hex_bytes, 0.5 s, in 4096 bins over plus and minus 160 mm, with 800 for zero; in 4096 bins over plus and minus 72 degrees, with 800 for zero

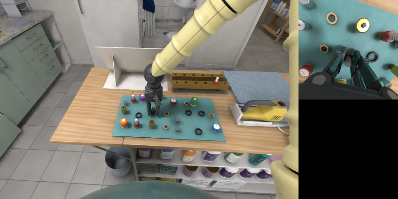R 21 581 488, 0 100 0, -100 0 5, 24. Base. Camera 626, 0 72 70, 100 0 0

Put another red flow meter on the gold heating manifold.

78175261C7F77FF6F5FFF800800800
